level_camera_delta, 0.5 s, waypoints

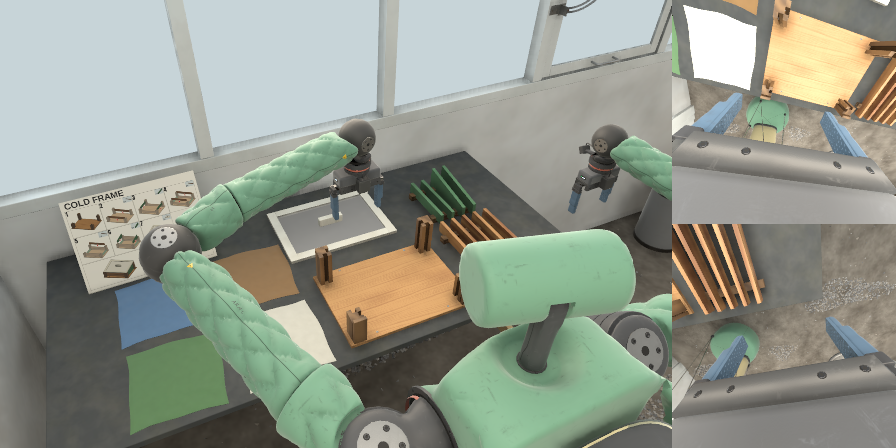R 713 953 1235, 0 100 0, 91 0 42, 110. L 33 842 1089, 0 100 0, 91 0 42, 110. Base. Camera 1235, -2 63 77, 100 3 0

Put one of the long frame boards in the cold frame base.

R500500500500500500500 L500500500500500500500 B576465487
